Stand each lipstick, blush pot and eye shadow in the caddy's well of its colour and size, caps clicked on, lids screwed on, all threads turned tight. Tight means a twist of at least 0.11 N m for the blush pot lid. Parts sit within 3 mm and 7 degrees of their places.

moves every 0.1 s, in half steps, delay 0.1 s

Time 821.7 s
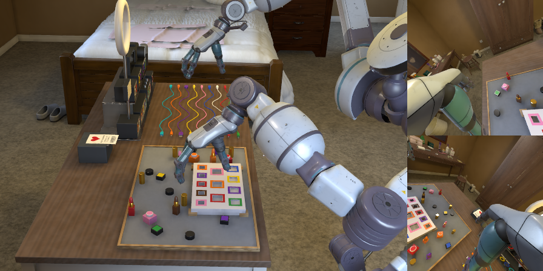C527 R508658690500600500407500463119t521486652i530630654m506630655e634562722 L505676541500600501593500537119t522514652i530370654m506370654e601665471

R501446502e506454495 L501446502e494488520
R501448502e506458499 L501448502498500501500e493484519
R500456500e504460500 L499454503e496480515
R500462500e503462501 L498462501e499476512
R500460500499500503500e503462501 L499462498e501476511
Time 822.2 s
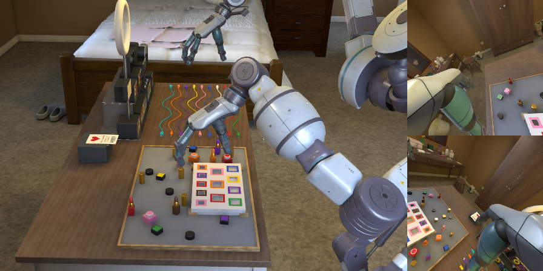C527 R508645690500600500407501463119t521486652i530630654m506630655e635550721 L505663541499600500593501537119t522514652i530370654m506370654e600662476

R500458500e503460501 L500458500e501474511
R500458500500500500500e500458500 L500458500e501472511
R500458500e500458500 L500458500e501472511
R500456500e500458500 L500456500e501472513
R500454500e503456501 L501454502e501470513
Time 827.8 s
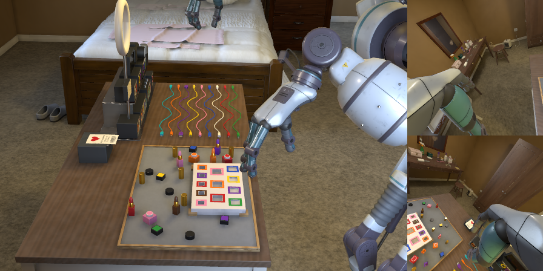C527 R507612689500600499407500463043t522526653i534590654m509590654e633514721 L541631482500600500575500567119t522514652i530370654m506370654e649628448

R490510483491498504500e491514519
R488512479487498506500e491518522
R486512476486496507500e490524527
R485514474484496508500e487530533
R482514471485498509500
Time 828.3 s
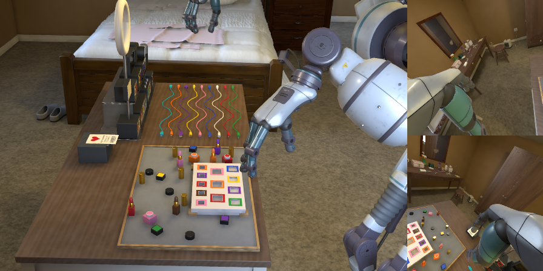C527 R504615683496599489408492461043t522526653i534590654m509590654e631518726 L541632482500600500575500567119t522514652i530370654m506370654e649628448

R481516469483498510500
R482516466478498510500e481544544
R479514465476500511500e482546542
R477514465478502510500e480550542
R477516465476504511500e477560546
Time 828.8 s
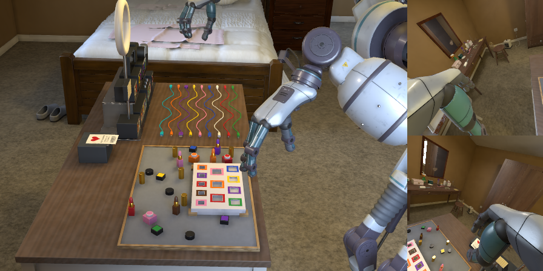C527 R499618673487595471410476463043t522526653i534590654m509590654e627528736 L541631482500600500575500567119t522514652i530370654m506370654e650628448

R478514466476504511500e478562548
R478516468476506511500e476568549
R477516469476508509500e476572547
R477520471476510509500e475578545
R477520473477510507500
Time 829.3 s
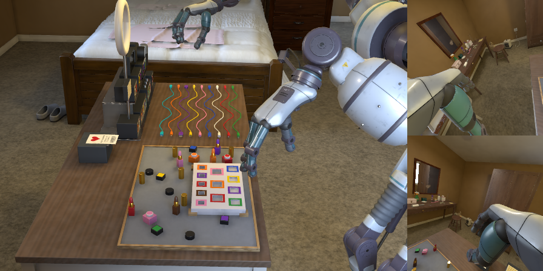C527 R492622664477585453411462474043t522526653i534590654m509590654e620544747 L541631482500600500575500567119t522514652i530370654m506370654e650628448

R479522474476512505500
R480524476478514504500e477592540
R484530479478516501500e478594537
R486532480481516498500e478596533
R488536479482516495500e478598528
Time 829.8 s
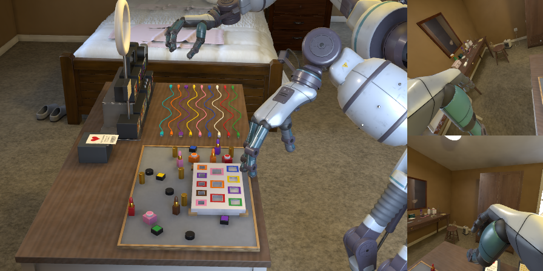C527 R486628657468574441410456494043t522526653i534590654m509590654e614566757 L541631482500600500575500567119t522514652i530370654m506370654e650628448

R492542479483516492500e477602522
R494544478485514492500e480602518
R497546479489514490500e480602514
R499552485492514488500e482598508
R498558492499514489500e486600507
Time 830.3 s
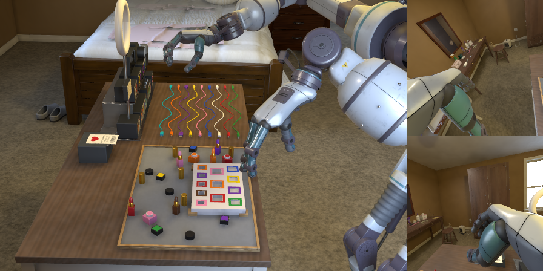C527 R484640651465569436407465513043t522526653i534590654m509590654e607597763 L541631482500600500575500567119t522514652i530370654m506370654e650628448

R494566501511512490500
R491570509521510492500e487598495
R492580517527510492500e484594490
R494578516531508490500e486588489
R500578513532504487500e486588484
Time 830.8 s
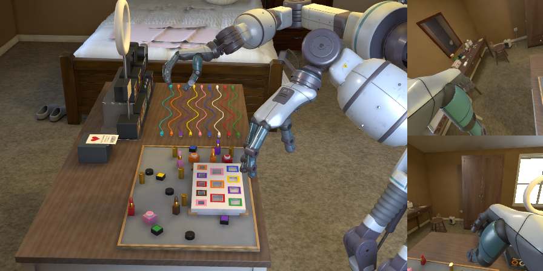C527 R483658654465580450406469517043t522526653i534590654m509590654e604617763 L541632482500600500575500567119t522514652i530370654m506370654e650628448

R505580511529504486500e484584479
R509580509526504485500e488580479
R512574507525504484500e486576476
R515570504524504484500e486574471
R519568502522504485500e488570470
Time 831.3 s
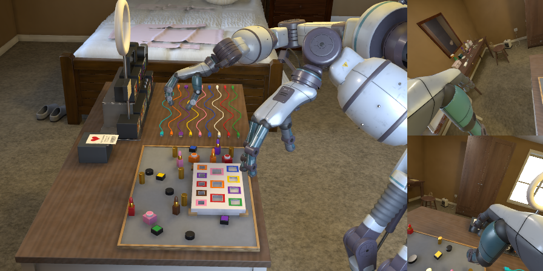C527 R485679657476593473403479513043t522526653i534590654m509590654e601639757 L541631482500600500575500567119t522514652i530370654m506370654e649628448

R520562500519504484500e488562470
R522558499518504483500e488558470
R521548497517502485500e489552472
R520542495516500486500e492548473
R520538495514500487500e493542475
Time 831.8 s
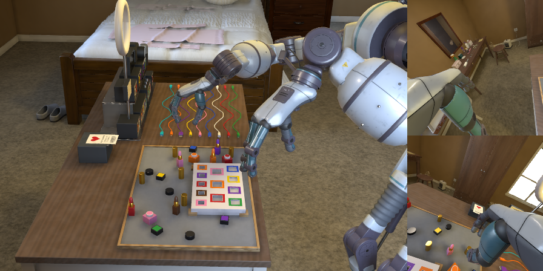C527 R491695658488599489401490513043t522526653i534590654m509590654e598655750 L541631482500600500575500567119t522514652i530370654m506370654e649628448

R518530496510500489500e493534477
R517530494510500489500e495530480
R515524495509500491500e493526481
R514518496508500494500e496520486
R509514496505500496500e498516490
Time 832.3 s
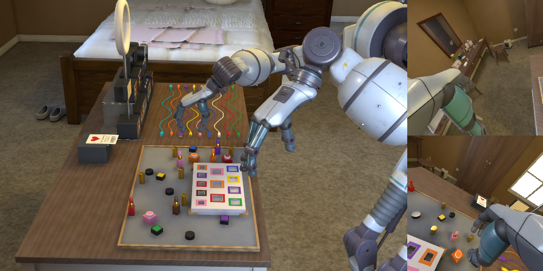C527 R496702657498600498401498512043t522526653i534590654m509590654e596663744 L541631482500600500575500567119t522514652i530370654m506370654e650628448

R505504497503500496500e498508492
L500500500
hold
R500502500
hold
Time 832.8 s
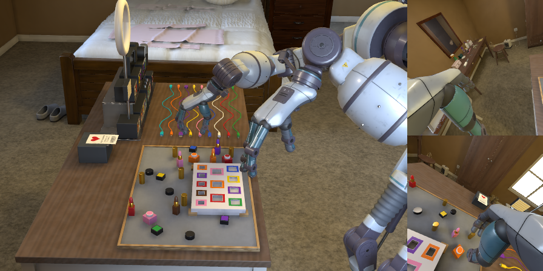C527 R498704657500600500401500512043t522526653i534590654m509590654e596666743 L541631482500600500575500567119t522514652i530370654m506370654e650628448

hold
R499500498500504500500
R501500497500510500500
R501500497500520500500
R501502497500528500500
R503514496500534500500
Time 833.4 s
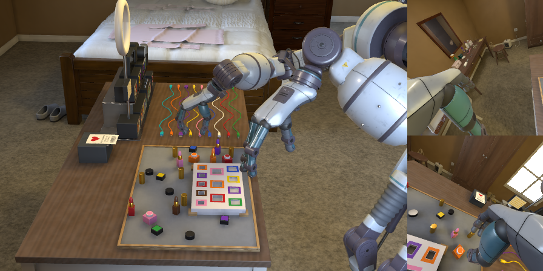C527 R498704656500600500403500523043t522526653i534590654m509590654e595668741 L541631482500600500575500567119t522514652i530370654m506370654e650628448

R502530495502536499500
R502552495502534499500
R500566496502528499500
R501564497502520499500
R502550499500512500500
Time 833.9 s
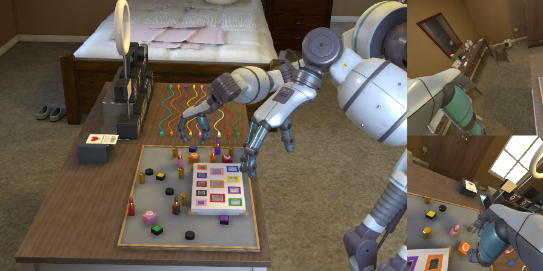C527 R498715655501600500413501549043t522526653i534590654m509590654e594679731 L541631482500600500575500567119t522514652i530370654m506370654e650628448

R502532499501506502500e505510496
R501522502
R498510501
R500506500
hold
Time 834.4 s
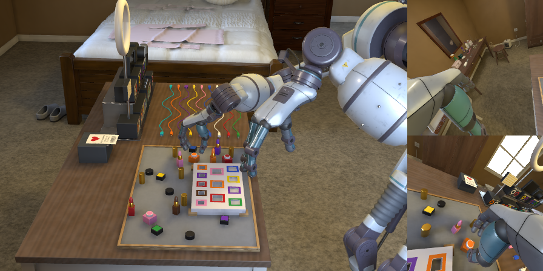C527 R498722655500600500415500553043t522526653i534590654m509590654e595682729 L541631482500600500575500567119t522514652i530370654m506370654e650628448

hold
hold
R499512498
R497526499
R497536499
R498534501t500501500i500499500m500499500
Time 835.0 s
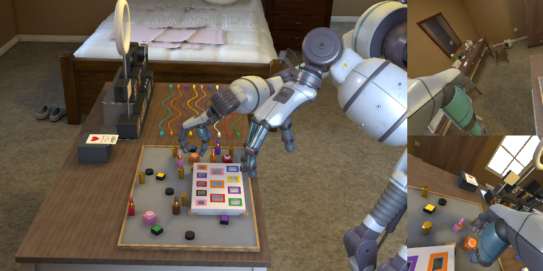C527 R498726655500600500415500553043t522526653i534590654m509590654e596684728 L541631482500600500575500567119t522514652i530370654m506370654e650628448

R500526500t500504500i500496500m500496500
R500516500
R500508500t500504500i500496500m500496500
R500504500t500503500i500496500m500496500
Rt500503500i500496500m500496500
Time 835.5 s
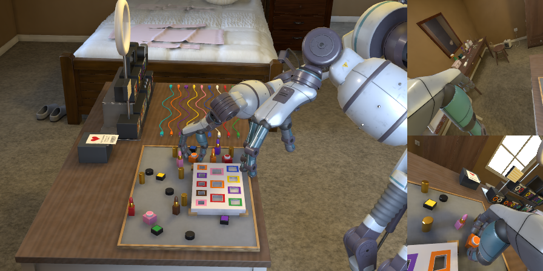C527 R498730655500600500415500553035t522530653i534585654m509585654e597685728 L541631482500600500575500567119t522514652i530370654m506370654e650628448

Rt499503500i500496500m500496500
Rt499503500i500496500m500496500
R502498499t500499500i500501500m500501500
R504488494500498500500t501504499i500499499m500499499
R506472484500494500500t501510498i499496499m500497499
